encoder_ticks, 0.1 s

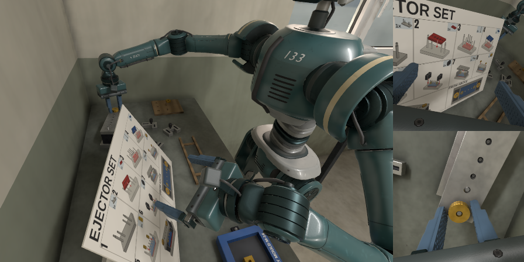R joints 83 43 -99 51 -85 75 -106, 583 -403 948, 1 0 -100, 92 40 1, 34. L joints 1 42 6 128 -97 63 -12, 429 190 1093, 52 -75 -40, -71 -64 28, 110. Torso joints 484. Base. Camera 501 458 1424, -28 -76 -58, -95 30 7
2994,2532,918,2626,1081,2907,845,34,2060,2523,2118,3499,947,2764,1909,110,484,0,0,2048

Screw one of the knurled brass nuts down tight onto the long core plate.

2994,2533,918,2626,1081,2907,845,0,2060,2523,2118,3499,947,2764,1909,110,484,0,0,2048
